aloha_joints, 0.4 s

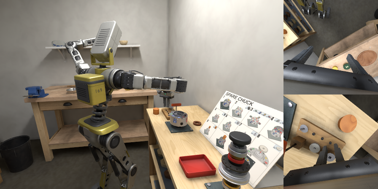R joints 78 49 -87 97 82 -85 49, 463 -237 70, 0 0 -100, 2 100 0, 22. L joints -3 131 30 102 136 -101 29, 331 316 410, 0 0 -100, 0 100 0, 110. Torso joints 435. Base. Camera -552 -799 509, 74 60 -28, 62 -78 -3
[-0.060, 2.289, 0.529, 1.773, 2.378, -1.760, 0.508, 1.00, 1.361, 0.860, -1.514, 1.686, 1.425, -1.488, 0.854, 0.20, 0.435, 0.000, 0.000, 0.000]

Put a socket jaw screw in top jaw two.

[-0.060, 2.289, 0.528, 1.773, 2.378, -1.760, 0.508, 1.00, 1.343, 0.859, -1.523, 1.685, 1.402, -1.467, 0.830, 0.20, 0.435, 0.000, 0.000, 0.000]
